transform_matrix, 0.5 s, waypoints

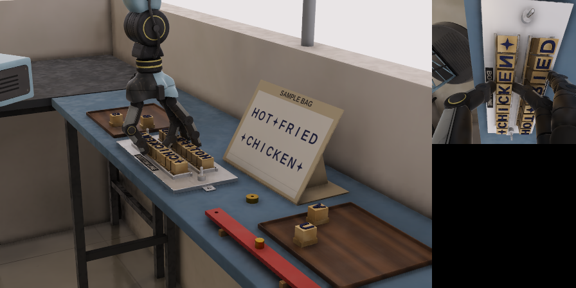R 463 -199 42, 0 -5 -100, 85 -53 2, 28, tips 0 -27 176, 30 95 176, 0 24 178, -30 95 176. Camera -701 -1039 535, 82 47 -33, 50 -87 0
matrix: 0.532 0.847 -0.004 0.463 0.846 -0.531 -0.053 -0.199 -0.047 0.024 -0.999 0.042; gripper: 0.028; thumb: 0.000 -0.027 0.176; index: 0.030 0.095 0.176; middle: 0.000 0.024 0.178; ring: -0.030 0.095 0.176

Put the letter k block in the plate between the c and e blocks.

matrix: 0.529 0.849 -0.007 0.462 0.847 -0.529 -0.052 -0.200 -0.047 0.021 -0.999 0.064; gripper: 0.034; thumb: 0.000 -0.029 0.176; index: 0.030 0.109 0.167; middle: 0.000 0.029 0.178; ring: -0.030 0.109 0.167
